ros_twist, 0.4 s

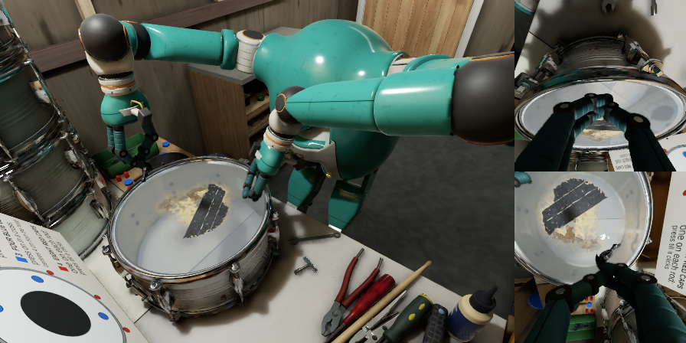R 532 -147 1032, 10 1 -100, 99 3 10, 0, tips 0 3 141, 12 9 146, -12 11 145. L 390 25 914, 33 -28 -90, 74 67 7, 0, tips 0 -5 139, 12 9 138, -12 2 143. Base. Camera 718 377 1378, -55 -54 -64, -65 75 -7

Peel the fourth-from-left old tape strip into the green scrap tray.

right_twist: {linear: {x: -0.119, y: -0.250, z: -0.043}, angular: {x: 0.00, y: 0.13, z: -0.04}}
right_gripper: {position: 0.000}
right_thumb: {thumb_x: 0.000, thumb_y: 0.000, thumb_z: 0.000}
right_index: {index_x: 0.000, index_y: 0.000, index_z: 0.000}
right_middle: {middle_x: 0.000, middle_y: 0.000, middle_z: 0.000}
left_twist: {linear: {x: 0.000, y: 0.000, z: 0.000}, angular: {x: 0.00, y: 0.00, z: 0.00}}
left_gripper: {position: 0.000}
left_thumb: {thumb_x: 0.000, thumb_y: 0.000, thumb_z: 0.000}
left_index: {index_x: 0.000, index_y: 0.000, index_z: 0.000}
left_middle: {middle_x: 0.000, middle_y: 0.000, middle_z: 0.000}
cmd_vel: {linear: {x: 0.000, y: 0.000}, angular: {z: 0.000}}
